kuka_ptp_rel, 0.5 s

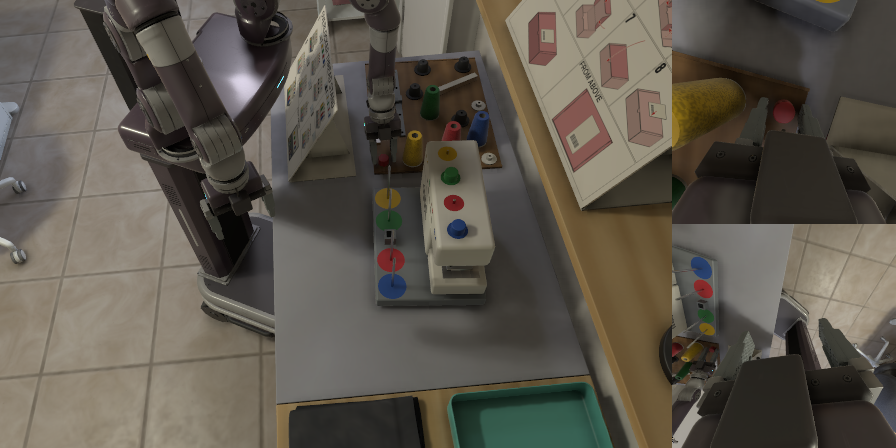R joints 33 -8 23 125 0 40 7, 275 -328 378, 0 0 -100, -64 -76 0, 94. L joints 14 47 62 72 -71 -20 -4, 374 190 26, 17 -30 -94, -87 -49 0, 45. Torso joints 821. Base. Camera 696 -778 1226, -25 49 -83, 92 39 -5

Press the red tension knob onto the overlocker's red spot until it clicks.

L: PTP_REL {A1 -0.01, A2 0.07, A3 -0.15, A4 0.11, A5 -0.13, A6 0.02, A7 0.15}
L: GRIP(16.8)
